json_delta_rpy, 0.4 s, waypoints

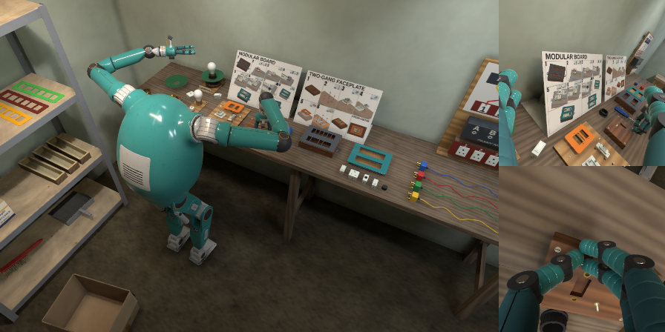R 425 -300 871, 0 8 -100, -47 88 7, 0, tips 0 -7 145, 12 6 146, -12 6 147. L 533 213 1163, 64 -76 -7, -70 -62 35, 126, tips 0 75 145, 12 -74 147, -12 -74 147. Base. Camera -862 -991 2171, 58 35 -73, 51 -86 0

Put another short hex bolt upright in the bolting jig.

{"right": {"position": {"x": 0.2, "y": 0.8, "z": 28.6}, "thumb": {"thumb_x": 0.0, "thumb_y": 1.3, "thumb_z": -0.5}, "index": {"index_x": 0.0, "index_y": -0.2, "index_z": 0.0}, "middle": {"middle_x": 0.0, "middle_y": -2.1, "middle_z": -0.7}}, "left": {"position": {"x": 0.1, "y": 0.2, "z": -0.1}, "thumb": {"thumb_x": 0.0, "thumb_y": 0.2, "thumb_z": 0.5}, "index": {"index_x": 0.0, "index_y": 0.1, "index_z": 0.1}, "middle": {"middle_x": 0.0, "middle_y": 0.1, "middle_z": 0.1}}, "base": {"forward": 0.1, "left": 0.0, "turn_left": 0.0}}
